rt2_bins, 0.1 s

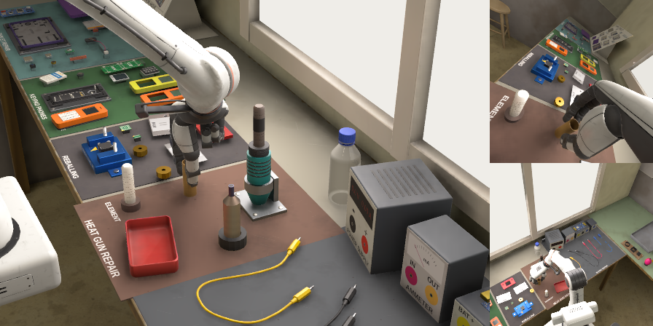R 485 10 54, 1 0 -100, 27 96 0, 21, tips 20 42 177, 34 85 178, 9 84 178, -14 59 85, -30 57 77. Camera -26 -1166 844, 41 75 -52, 88 -48 -1

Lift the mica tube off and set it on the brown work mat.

0 128 128 138 128 128 128 198 128 126 128 128 132 128 128 133 128 128 128 129 128 128 128
